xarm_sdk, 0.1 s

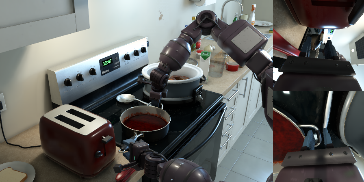R 545 -454 80, -3 -33 -94, -49 -82 30, 28. L 738 -73 94, 41 -89 -19, -5 -23 97, 41. Camera 845 840 778, -14 -89 -43, -99 15 0
right.set_servo_cartesian([544.7, -454.1, 80.4, 162.2, -8.1, -28.3])
right.set_gripper_position(253)
left.set_servo_cartesian([738.4, -72.6, 94.2, 100.8, -7.8, 23.2])
left.set_gripper_position(371)

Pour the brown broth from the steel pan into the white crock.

right.set_servo_cartesian([543.1, -460.0, 65.4, 162.3, -8.2, -28.4])
left.set_servo_cartesian([743.9, -87.2, 91.3, 100.9, -7.8, 23.3])
